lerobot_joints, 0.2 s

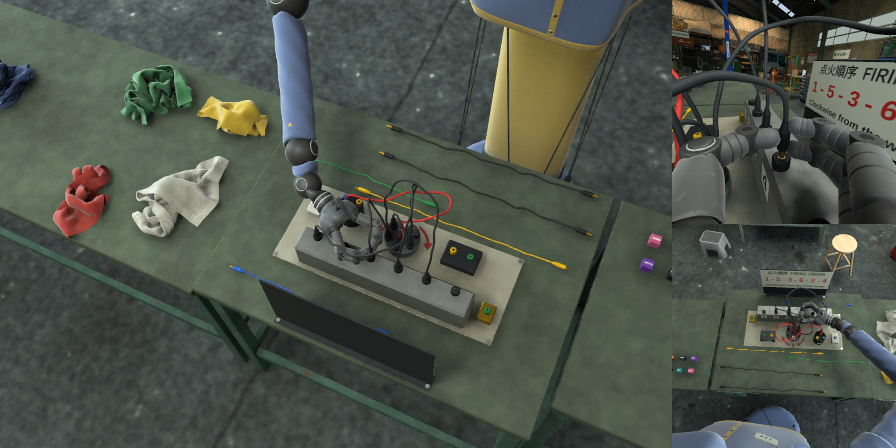R joints 47 49 -79 85 -1 35 141, 838 -123 1009, 33 94 -10, 95 -32 5, 7, tips 0 -16 158, 15 14 161, -15 14 161. Torso joints 931. Base. Camera 1469 321 2623, -36 -31 -88, -51 86 -9
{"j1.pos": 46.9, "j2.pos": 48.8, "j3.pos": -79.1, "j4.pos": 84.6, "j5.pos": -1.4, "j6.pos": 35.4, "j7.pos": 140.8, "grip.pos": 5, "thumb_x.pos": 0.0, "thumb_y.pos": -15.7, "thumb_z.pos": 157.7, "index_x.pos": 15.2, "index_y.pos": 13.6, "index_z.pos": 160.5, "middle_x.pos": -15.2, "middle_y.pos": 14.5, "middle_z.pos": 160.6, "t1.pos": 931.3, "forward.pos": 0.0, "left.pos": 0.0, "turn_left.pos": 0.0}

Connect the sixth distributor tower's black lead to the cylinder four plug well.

{"j1.pos": 46.9, "j2.pos": 48.9, "j3.pos": -79.0, "j4.pos": 84.8, "j5.pos": -1.5, "j6.pos": 35.4, "j7.pos": 140.8, "grip.pos": 0, "thumb_x.pos": 0.0, "thumb_y.pos": -8.2, "thumb_z.pos": 153.9, "index_x.pos": 15.2, "index_y.pos": 6.8, "index_z.pos": 156.8, "middle_x.pos": -15.2, "middle_y.pos": 6.9, "middle_z.pos": 156.6, "t1.pos": 931.3, "forward.pos": 0.0, "left.pos": 0.0, "turn_left.pos": 0.0}
